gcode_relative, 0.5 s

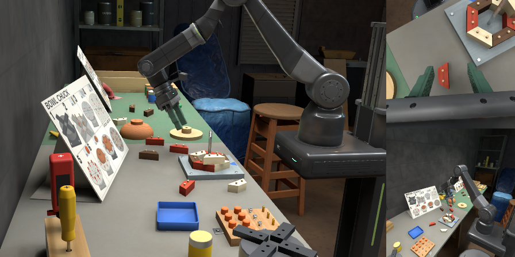R 508 -152 113, -46 21 -86, 42 91 0, 56. Base. Camera 790 1278 527, -21 -94 -28, -98 21 5

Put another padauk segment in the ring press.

G91 G1 X7.9 Y-25.4 Z-18.9 A0.0 B-0.2 C-0.6 S56.0
